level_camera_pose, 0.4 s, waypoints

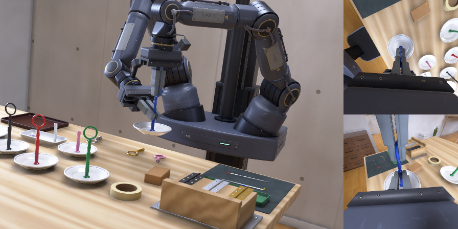R -16 289 1315, 57 38 -73, -78 -1 -62, 9. L -16 221 1316, -1 100 0, -79 -1 -61, 4. Camera 1223, 3 21 98, 99 -12 0
R496572579557538427422499438009 L496555579499600500421499439004

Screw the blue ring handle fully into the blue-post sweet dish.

R496572579557538427422499438000 L496555579500600500404500527001
